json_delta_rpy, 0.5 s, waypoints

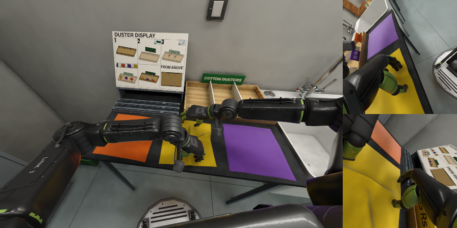R 480 -163 15, 27 11 -96, 42 88 22, 53, tips 14 11 124, 24 80 125, 6 79 125, -10 40 66, -21 39 59. L 294 -115 12, 5 14 -99, 8 99 15, 52, tips 15 -14 124, 24 -81 125, 6 -80 125, -10 -40 67, -21 -39 60. Base. Head -8 47. Camera 99 -14 508, 68 -9 -73, -14 -99 0

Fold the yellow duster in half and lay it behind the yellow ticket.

{"right": {"position": {"x": 7.8, "y": 31.2, "z": -3.5}, "rotation": {"roll": 0.7, "pitch": -0.1, "yaw": 0.1}, "grip": 0.42, "thumb": {"thumb_x": 2.6, "thumb_y": 7.4, "thumb_z": 0.5}, "index": {"index_x": -0.1, "index_y": -0.2, "index_z": 0.0}, "middle": {"middle_x": 0.0, "middle_y": 0.6, "middle_z": 0.1}, "ring": {"ring_x": -0.1, "ring_y": 0.1, "ring_z": 0.2}, "little": {"little_x": 0.2, "little_y": -0.1, "little_z": -0.1}}, "left": {"position": {"x": 8.2, "y": 32.9, "z": -3.0}, "rotation": {"roll": 0.6, "pitch": 0.0, "yaw": 0.0}, "grip": 0.41, "thumb": {"thumb_x": 0.1, "thumb_y": 0.1, "thumb_z": -0.8}, "index": {"index_x": -0.5, "index_y": 4.5, "index_z": 0.6}, "middle": {"middle_x": 0.0, "middle_y": -0.2, "middle_z": 0.8}, "ring": {"ring_x": -0.1, "ring_y": -0.8, "ring_z": -0.5}, "little": {"little_x": 0.2, "little_y": 0.0, "little_z": 0.1}}, "base": {"forward": 0.0, "left": -0.1, "turn_left": 0.0}}
